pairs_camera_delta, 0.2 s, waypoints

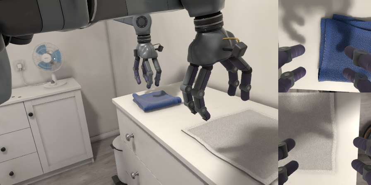R 197 22 555, 25 90 37, -89 37 -28, 99, tips 22 -59 176, 22 59 176, -22 59 176, -22 -59 176. L 40 -50 1032, 9 94 32, 47 24 -85, 67, tips 22 43 176, 22 -44 176, -22 -44 176, -22 44 176. Camera 1313, -10 -94 -31

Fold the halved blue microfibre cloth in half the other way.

R: position x=+1 y=+1 z=+0 rotation rx=+0.0 ry=+0.0 rz=+0.1 grip=+1 thumb thumb_x=+0 thumb_y=+0 thumb_z=+0 index index_x=+0 index_y=+0 index_z=+0 middle middle_x=+0 middle_y=+0 middle_z=+0 ring ring_x=+0 ring_y=+0 ring_z=+0 | L: position x=+11 y=+2 z=-4 rotation rx=-0.5 ry=-8.3 rz=-2.1 grip=-19 thumb thumb_x=+0 thumb_y=-11 thumb_z=+0 index index_x=+0 index_y=+12 index_z=+0 middle middle_x=+0 middle_y=+12 middle_z=+0 ring ring_x=+0 ring_y=-12 ring_z=+0
